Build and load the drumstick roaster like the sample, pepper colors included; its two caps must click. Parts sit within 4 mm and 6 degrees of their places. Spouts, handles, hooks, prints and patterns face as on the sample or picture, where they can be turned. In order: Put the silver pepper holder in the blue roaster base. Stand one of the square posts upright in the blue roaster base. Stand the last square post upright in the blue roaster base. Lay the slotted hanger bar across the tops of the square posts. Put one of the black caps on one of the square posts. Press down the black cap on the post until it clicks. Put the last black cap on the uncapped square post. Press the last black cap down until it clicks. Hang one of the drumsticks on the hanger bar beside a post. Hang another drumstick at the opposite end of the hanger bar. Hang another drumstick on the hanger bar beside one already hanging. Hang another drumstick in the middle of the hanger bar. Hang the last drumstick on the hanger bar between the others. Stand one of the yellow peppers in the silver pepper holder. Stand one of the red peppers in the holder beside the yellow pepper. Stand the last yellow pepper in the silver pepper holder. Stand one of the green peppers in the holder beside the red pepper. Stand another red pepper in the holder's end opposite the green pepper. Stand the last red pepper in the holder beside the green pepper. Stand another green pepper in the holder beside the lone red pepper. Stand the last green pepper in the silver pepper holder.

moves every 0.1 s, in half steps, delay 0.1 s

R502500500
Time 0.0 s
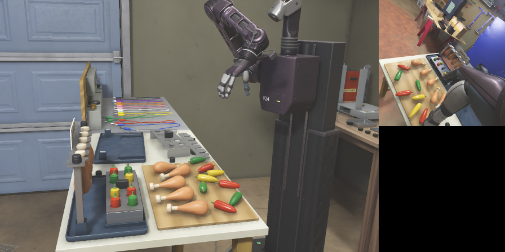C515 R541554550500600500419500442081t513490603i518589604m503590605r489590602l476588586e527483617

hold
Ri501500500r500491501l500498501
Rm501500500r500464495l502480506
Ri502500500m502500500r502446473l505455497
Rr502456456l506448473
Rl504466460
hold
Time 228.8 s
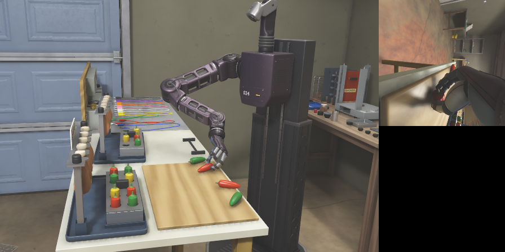C515 R523626570446572456563500422022t513521604i520554605m506556605r491533555l482533549e482568644

R502480500t500505499l501500498e495482495
R500458502500502500500r500501498e489466496
R491428508503510495500l500501499e484444499
R481406516506522491500e479432508
R470398524511536484500e480424512
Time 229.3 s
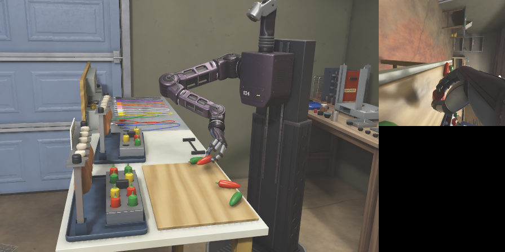C515 R521611573445575463555500417022t513521604i520555605m506556605r492534552l482534547e479559644

R465404531512546477500t500506499i500497499r500500499l500500499e483428518
R460414534511550473500e485434527
R455420539509552474500t500507499i500496500m500497499r500501498
R448428545507552472500l500501499
R443438552504552471500e489420567
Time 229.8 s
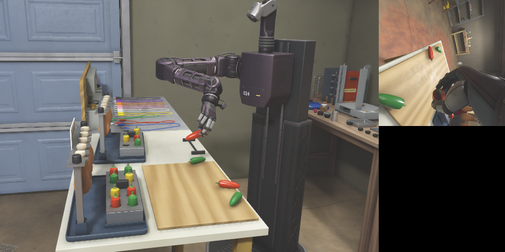C515 R509592583455589491515498401021t513521604i521554606m506556605r492535550l482534546e475543652

R434450560502554471500e492430583
R431458563500554471500e495458597
R430470567497552472500e499492608
R428476567495552473500t501505499i499497499
R426484570491552473500
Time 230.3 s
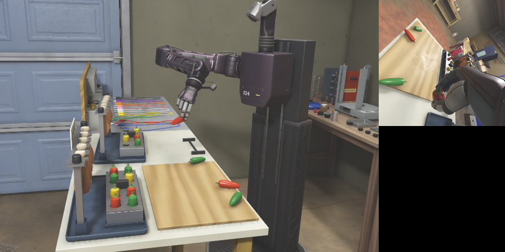C515 R494584599476597504474498403021t513521604i520554606m506556605r492535550l482534545e474534676

R426488570489552474500r500500501l501499500
R428492569487552476500t500505499m500498499l501499501
R426496572485552476500
R426498572482550479500
R427500573480552480500
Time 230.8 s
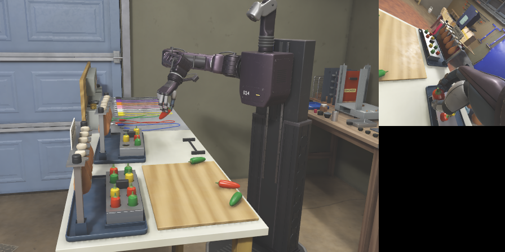C515 R476582616498600497435497424022t513521605i520554606m506556605r492535551l482534546e481539702

R427500573478552482500
R427500573477552484500
R429502573475550487500
R431506573475552489500
R431508573474552491500
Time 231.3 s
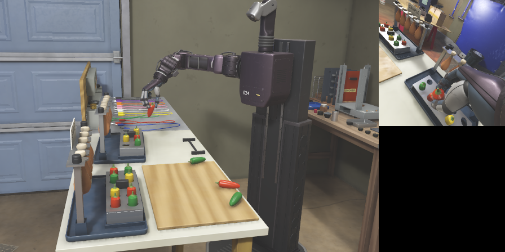C515 R456583636506596473406496465022t513521604i520554606m506556605r492535551l482534546e494543720

R431510573473552495500
R431516573473552497500e542512537
R433522572471552500500
R438530567472550501500
R439538565472550503500
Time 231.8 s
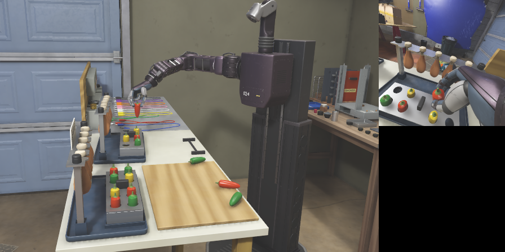C515 R439588653490586450401494510022t513521604i520554606m506556605r492535551l482534546e503545729

R444552560474548505500
R452562554477544507500t501506499
R468562537485530507500t501507499l500500499
R485552517493516504500r500500499
R496530503
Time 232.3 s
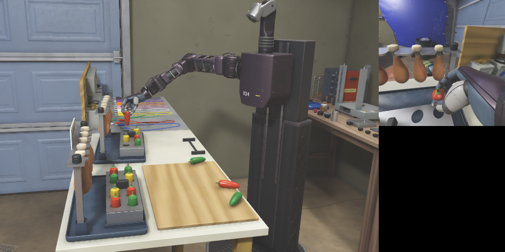C515 R429601663473578443407494536022t513521605i520554606m506556605r492535550l482534546e503546729

R500512498t500505499
hold
Rr500500501l500500501
hold
hold
hold
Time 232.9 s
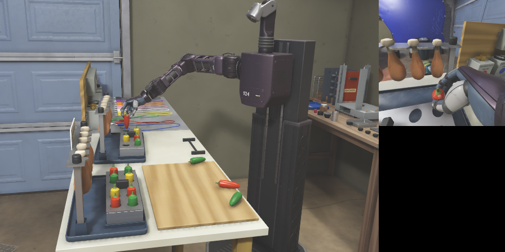C515 R429602663473578443407494536022t513521605i520554606m506556605r492535551l482534546e502546728

R500498498
hold
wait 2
R498518498491500498500
R496536501485500495500
R498552500485500495500
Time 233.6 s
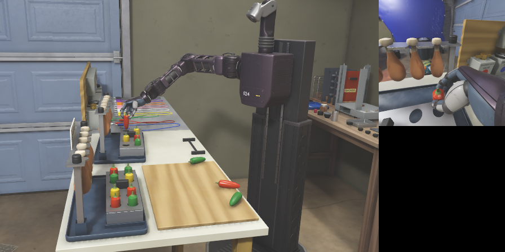C515 R428606663474575439407497536022t513521605i520554606m506556605r492535551l482534546e501546728

R500554500
R502546498498500498500
R502532498
R502518500
R502506500500500500500
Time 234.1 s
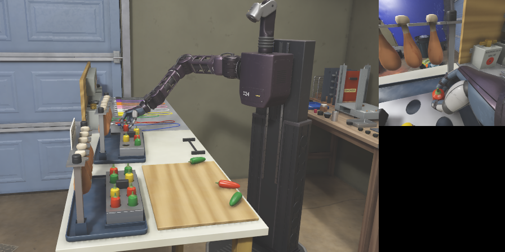C515 R428616663475573437407500536022t513521605i520554606m506556605r492535551l482534546e498547724

hold
hold
Rt501503500i500498500m500499500
Rt501500500i500500501m500499500
Rt500498500i500502500m500502500
Rt500496500i500504500m500504500
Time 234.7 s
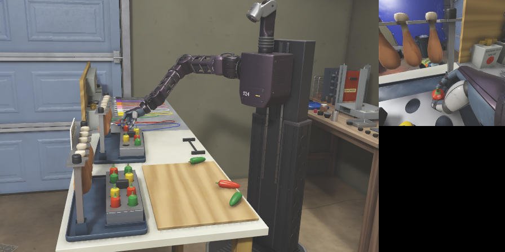C515 R428616663475573437407500536025t513519605i520555606m506557605r492535551l482534546e498547724

Rt499493500i500510499m500508500r500500501l500500501
Rt500496500i500508499m500505500r500499502
Rr500499503l500500501
Ri500501500r500499503l500500501
R502490502l500500501
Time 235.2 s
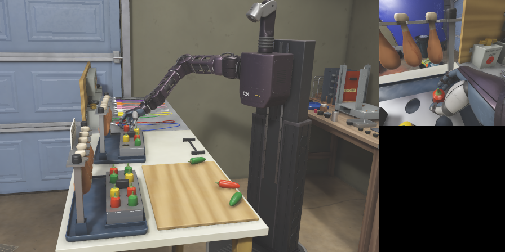C515 R428616663475573437407500536036t513515605i520564605m506563605r492534554l482533548e498547724

R505470505t500501500r500500502l500500501
R511440504500498500500l501499502
R520408496500496500500
R530388478500486500500l500500501
R539382458500474500500l500500501
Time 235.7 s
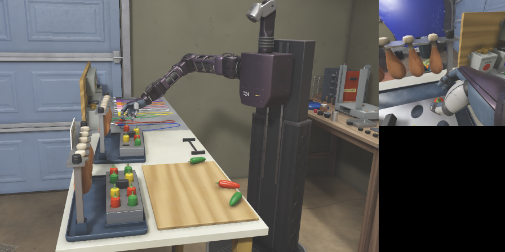C515 R433596661479573435405500531035t513516605i520563606m506563605r492534556l482533549e505545731

R550394433500464502500
R566420410500462500500
R577446393500460500500
R582468386500460500500
R583482384500460500500
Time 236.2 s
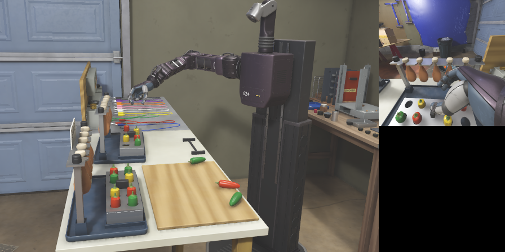C515 R448581641498574432400500502035t513516605i520563606m506563605r492534556l482533550e504543730

R587492381500460500500
R587496381500460500500
R587498381500460500500
R586500379500460500500e433508417
R586500379500460500500e433502407
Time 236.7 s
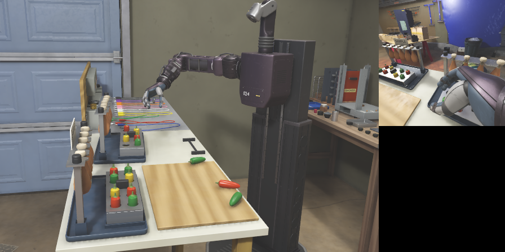C515 R472580608523574437406500465035t513516605i520563606m506563605r492534556l482533550e489545714

R587500381500462500500
R587500381500462500500
R587500381500462500500
R587500381500460500500e463500373
R587500381500460502500e474494367
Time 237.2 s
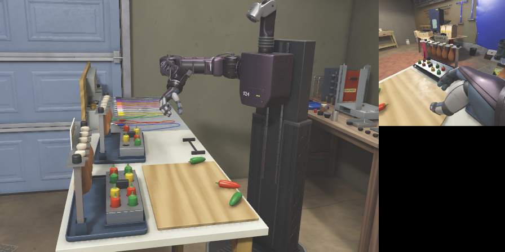C515 R494580579543574448423500436035t513516605i520563606m506563605r492534556l482533550e475546685

R589500381500460502500
R587504381500462500500
R587510381500462500500
R585524383500462500500e521502367
R584540386498462500500e533506369
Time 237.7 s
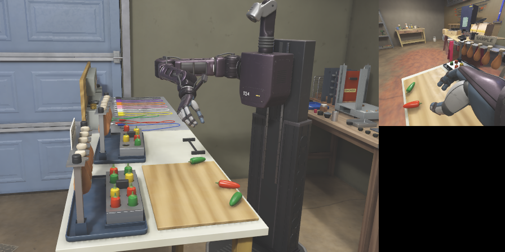C515 R514582553556575464445501416035t513516605i520563606m506563605r492534556l482533550e475546651

R574564398498462500500
R561592415498462500500
R546612434500464502500
R531618449498470502500
R520604466498478500500
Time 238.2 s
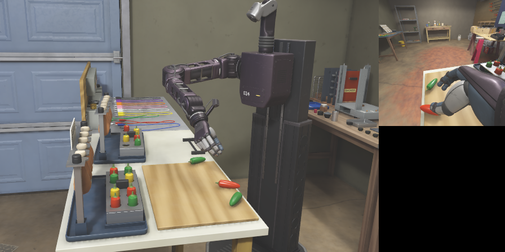C515 R528604534564575483475500403035t513516605i520563606m506563605r492534556l482533550e487556626

R509582484498488500500
R501550496
R500524500
R500506500500500500500
hold
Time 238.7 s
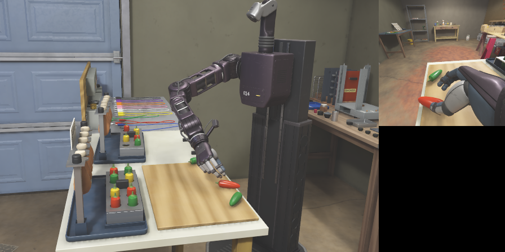C515 R530616532565575487481500402035t513516605i520563606m506563605r492534556l482533550e492568624

hold
R502514500
R502528500
R502540500
R502540500
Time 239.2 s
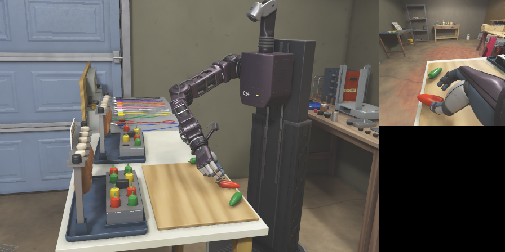C515 R529622532565575487480500402035t513516605i520563606m506563605r492534556l482533550e494571624

R502534500
R502524500t500506500i500494500m500495500
R502514502
Rt500506500i500494500m500495500
Rt500506500i500494500m500495500
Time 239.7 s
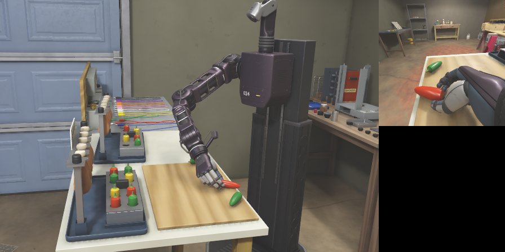C515 R530626532565575487480500402024t513521605i520558606m506558605r492534556l482533550e496576624

Rm500495500
Rt500500499i499499500m500494500
Rt500505499i499496499m499499499
Rt500510497i499495498m499498498r500500498l500500498
R502496500t500509498m500499499l501500498
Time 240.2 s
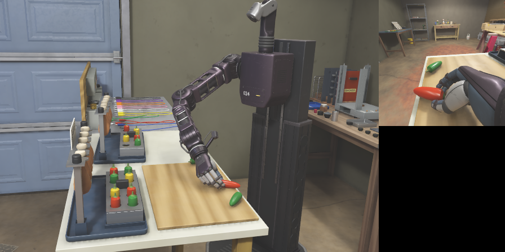C515 R530626532565575487480500402022t512522605i520556606m505555605r492534555l482533550e496576624

R500480500i500496499r500500497
R497460505500498502500t501506499l501500498e478464502
R474438523502498508500t502506499r500500498
R450430545503496518500
R423436566504494532500t502507499i499495499m499497499r500501498l500501499
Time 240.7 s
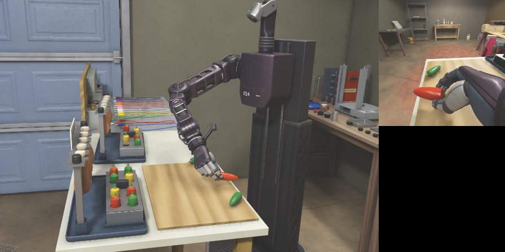C515 R522615537559580489482499402021t512522605i521556606m506556605r492534552l483533547e489565627

R412450581507490544500
R401462589506488550500t501508498l500501499e449418573
R400470591506488552500r500501499l500501499e459426573
R400476591505488554500e466434578
R400476591505488554500e473444583
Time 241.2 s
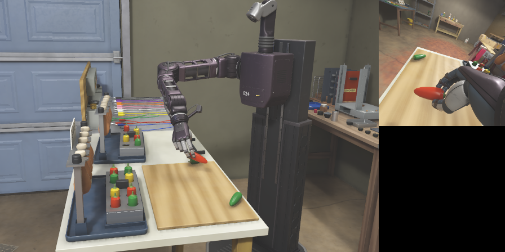C515 R499607557526597495490498400021t512523605i521556606m505555605r492535550l482534545e477546645

R400476591502490553500e480454583
R399474589500490553500
R400480591500490553500
R401480589500488553500
R399478589498488551500
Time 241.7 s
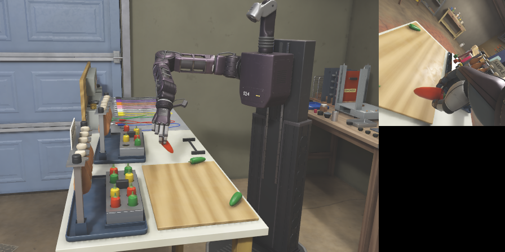C515 R469601582477597495502495400021t512523605i521556606m505555605r492535550l482534545e474538668

R401480589496490552500
R402480591496490552500e513502599
R404482590496490550500e519508596
R406492584495492546500e521516584
R415506576495494538500e519522566
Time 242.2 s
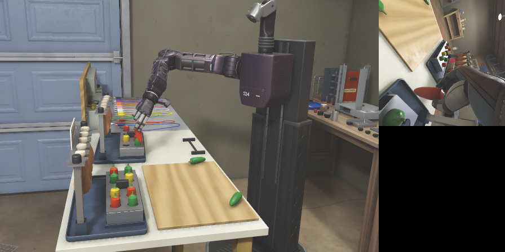C515 R444597603440579487513494401021t512523605i521556606m505555605r492535550l482534545e477540691

R443524552496496523500e512524540
R471534528498498513500e505522517
R491526508e500514502
Re500504498
hold
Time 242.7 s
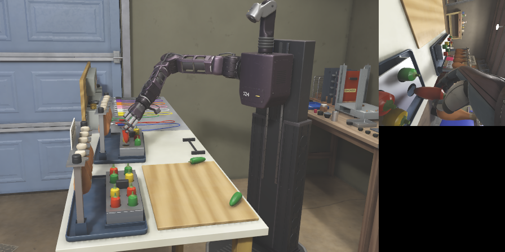C515 R437603609434574486515494401021t512523605i521556606m505555605r492535550l482534545e479544696

hold
hold
hold
R502518500496500503500
R502538500495500505500
R502554500
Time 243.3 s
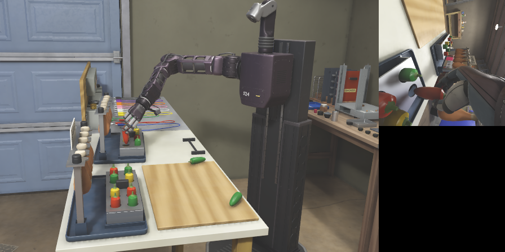C515 R437606609433573484515492401021t512523605i521556606m505555605r492535550l482534545e479547696

R504554499496500503500
R504546499
R504536499
R502518500
R502506500
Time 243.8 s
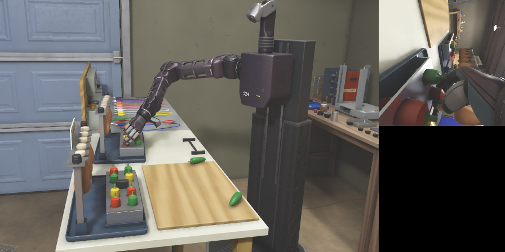C515 R438616609432572483515491402021t512523604i521556606m505556605r492535550l482534545e479555695

Rt502507499i499494499m501497499r499500499
hold
hold
Rt501504499i499497499m500499499
Rt500501500i500501500m499500500r501500500
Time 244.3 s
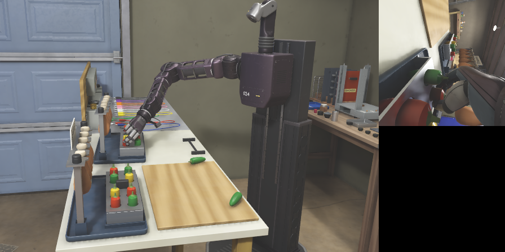C515 R438616609432572483515491402021t512522605i520555606m506555605r491535550l482534545e479555695

Rt500498500i500503500m499502500
Rt500496500i500505500m500505500
Rt501493499i500508499m500508500r500500502l500500501
Ri500506499l500499502
Rt501497500i500503500m500503500l500499503
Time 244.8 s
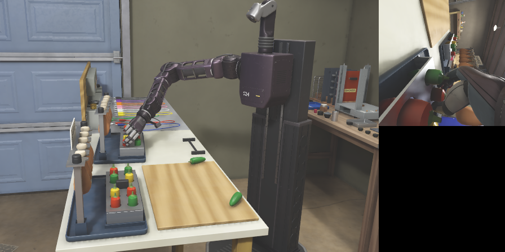C515 R437617609432572483515491401036t512515604i520564605m505563605r492535551l482534547e479555695

Rr499500502l500499503
R506488499l500499502
R510468500i500499500l500500501
R515450503r500500502l500500501
R517444505
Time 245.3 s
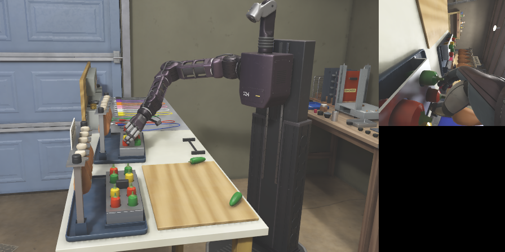C515 R439611609432572483515491401036t512515605i520563606m505563605r491535553l482533549e479552697

R515456503
R508476500r500499501
R504494499
hold
hold
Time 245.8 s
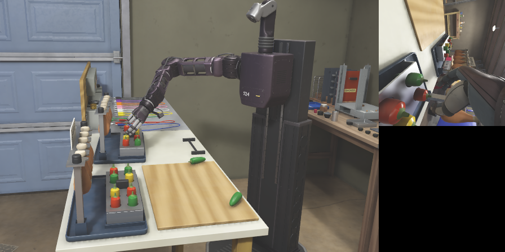C515 R441606609432572483515491401036t512515605i520563606m505563605r491534555l482533550e480549699

hold
R504498497
R506498487495496497500
R511498465488492492500
R523498442480486483500e488500468
R537496419475480474500e483498452
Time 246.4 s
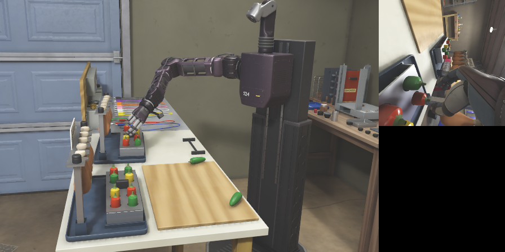C515 R443606603437574475519483403036t512515605i520563606m505563605r491534555l482533550e479550696

R556494403471472465500e483504442
R577498395475464454500
R600502397481456443500e484514420
R618510407493452434500e487516413
R631520429511446431500e492518408
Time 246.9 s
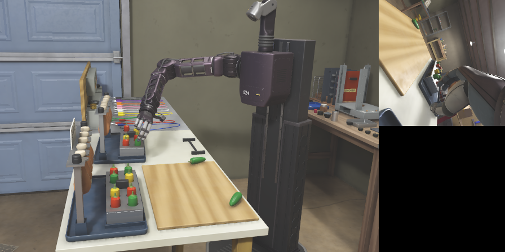C515 R461606580477583449533457416036t512515605i520563606m505563605r491534555l482533550e474551678

R634522453527446429500e498512405
R631528480544448434500e502512404
R616528502558452442500e509510409
R600526519566458454500e512510416
R579520527571466466500e516508426
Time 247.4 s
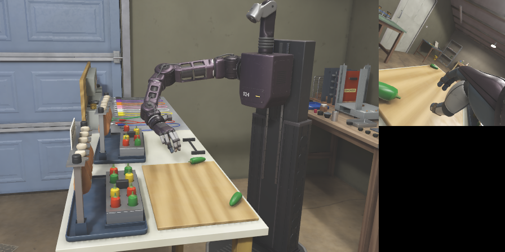C515 R493613574542589482545463419036t512515605i520563606m505563605r491534555l482533550e475554655

R559518531569472476500e519508429
R542512528560478486500e517508444
R529506523547484493500e515506460
R518504517532492498500
R508500509516496499500
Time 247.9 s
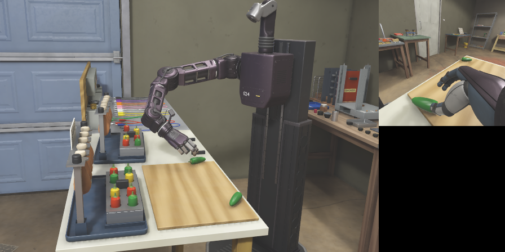C515 R506616582554576536558498418036t512515605i520563606m505563605r491534555l482533550e479556642

hold
hold
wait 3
R504498501
hold
hold
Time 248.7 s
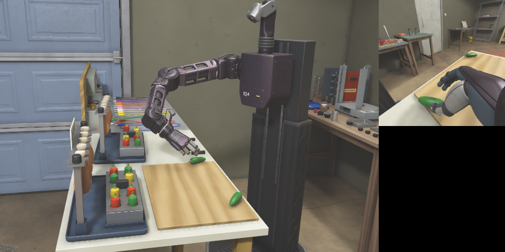C515 R506616583554575538558500419036t512515605i520563606m505563605r491534555l482533550e479555642

hold
R504514499
R504528499
R504540499500498502500
R502542500
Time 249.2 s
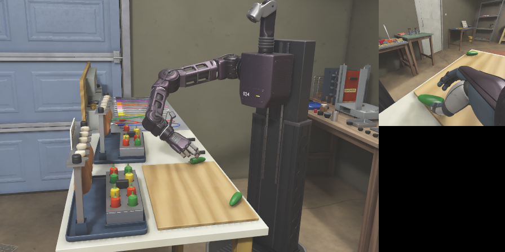C515 R506621583554575539558500419036t512515605i520563606m505563605r491534555l482533550e480558641

R502536500
R502524500500500500500t500506500i500494500m500495500
R502512500
Ri500494500m500495500
Rt500505500i500494500m500495500
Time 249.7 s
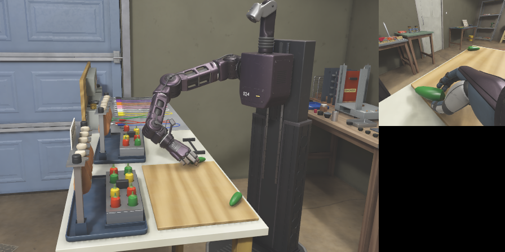C515 R506626583554575539559500419026t512520605i520558606m505559605r491534555l482533550e482562639

Rt500505500i500494500m500495500
Rt500500499i499499500m500495500
Rt500500499i499500499m500495500
Rt501506498i499495498m500499499
R502496502t501509499i500494499r500500498l501500498
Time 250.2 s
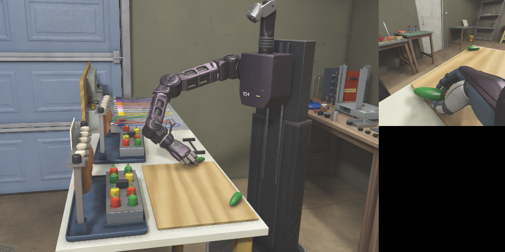C515 R506626583554575539559500419022t512520604i520555605m505554605r491534555l482533550e482562639

R502478502t501508499
R500454502r500500498
R490420510494502509500i499495499m500498500r500500498l500500498
R474396525487502517500
R456384545478504531500
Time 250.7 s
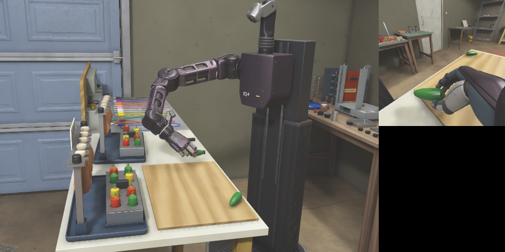C515 R504613585549579535558500419021t512521605i521555606m505555605r492534552l482533547e477551646

R439390563471506538500t501507499m500498499r500501498l500501499
R422410579466508545500t502508499i499494499
R412438591466506545500
R403462597466506547500i499494498l500500499
R399476597466506547500r500500499
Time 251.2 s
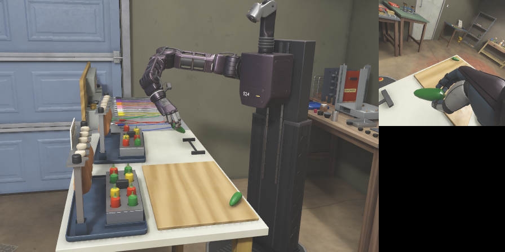C515 R483594604517598508554498416021t512521605i520555606m505555605r492535550l482534546e475535680

R397488598468506547500
R399494597468506547500
R399500597469506549500
R397502598469506549500
R397506598471508549500
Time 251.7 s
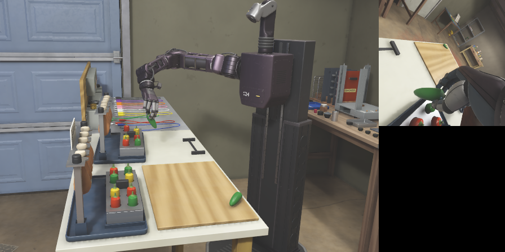C515 R452593630472593478550494414021t512521605i520555606m505555605r492535550l482534545e486541710

R397510598471508549500
R404522590474506546500
R417536577479504539500
R445546550487504527500
R472546526
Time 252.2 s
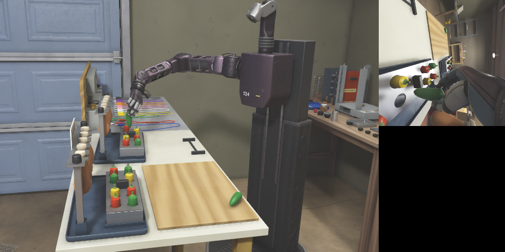C515 R432599648445576464548493412021t512521605i520555606m505555605r492535550l482534545e494546721

R493530505499500506500
R500512500500500502500
hold
hold
hold
hold
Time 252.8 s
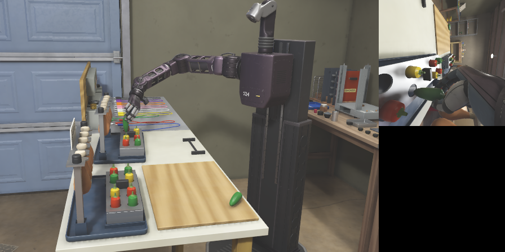C515 R431603649443574464547494412021t512521605i520555606m505555605r492535550l482534545e493546720

R503498495
R503496493
hold
hold
hold
R502518500498500500500
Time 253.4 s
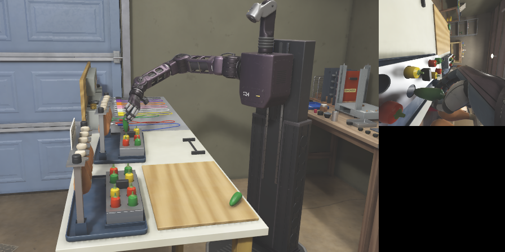C515 R431602648443574464547494412021t512521605i520555606m505555605r492535550l482534545e493546720

R502538500496500499500
R502552500
R502554500
R502548500e482504481
R502536500e486502482
